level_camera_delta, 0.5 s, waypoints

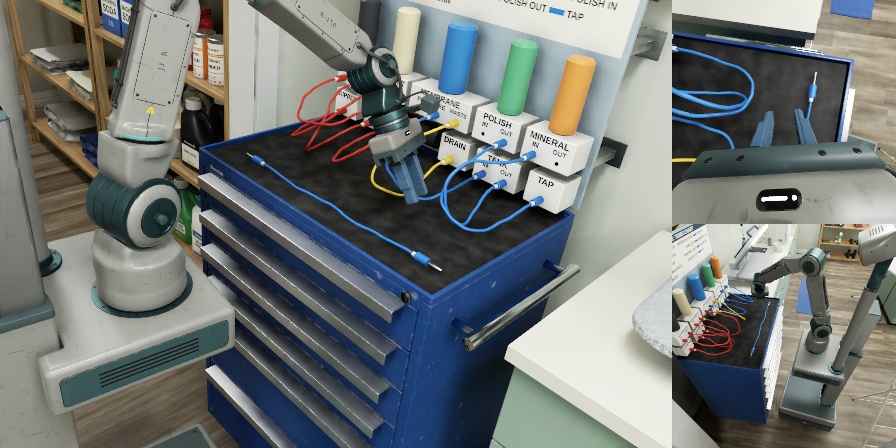R 183 494 954, 43 87 -26, -53 1 -85, 29. Base. Camera 588, 4 51 86, 100 -8 0

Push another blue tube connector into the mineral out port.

R510533424499530500500 B500500500
